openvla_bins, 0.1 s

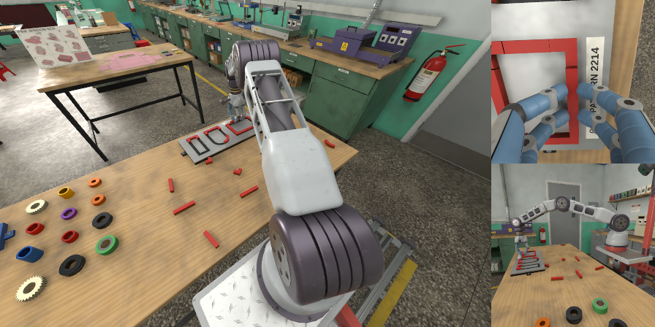R -46 -248 957, 2 68 74, -59 -58 55, 8, tips 18 -12 146, 18 12 146, -18 12 146, -18 -12 147. Base. Head -36 47. Camera 574, 0 -68 -74

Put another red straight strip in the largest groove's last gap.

128 128 129 128 128 128 0 128 128 128 128 128 128 128 128 128 128 128 128 128 128 128 128 128
